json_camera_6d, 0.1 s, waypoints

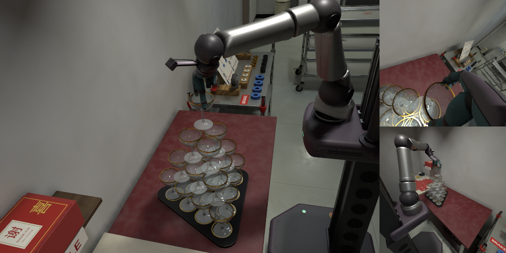R 38 -91 1022, 10 82 56, -15 -54 83, 75, tips 15 1 125, 24 91 125, 6 91 125, -10 42 56, -22 42 51. Base. Camera 960, -9 -83 -56
{"arm": {"position": [0.038, -0.091, 1.022], "rotation": [-0.985, 0.161, -0.068, -0.146, -0.545, 0.826], "gripper": 0.075, "thumb": [0.015, 0.001, 0.125], "index": [0.024, 0.091, 0.125], "middle": [0.006, 0.091, 0.125], "ring": [-0.010, 0.042, 0.056], "little": [-0.022, 0.042, 0.051]}, "base": [0.000, 0.000, 0.000]}

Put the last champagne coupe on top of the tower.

{"arm": {"position": [0.040, -0.070, 1.017], "rotation": [-0.984, 0.158, -0.079, -0.153, -0.538, 0.829], "gripper": 0.061, "thumb": [0.016, 0.022, 0.125], "index": [0.023, 0.080, 0.126], "middle": [0.006, 0.082, 0.124], "ring": [-0.010, 0.041, 0.057], "little": [-0.022, 0.042, 0.051]}, "base": [0.000, 0.000, 0.000]}
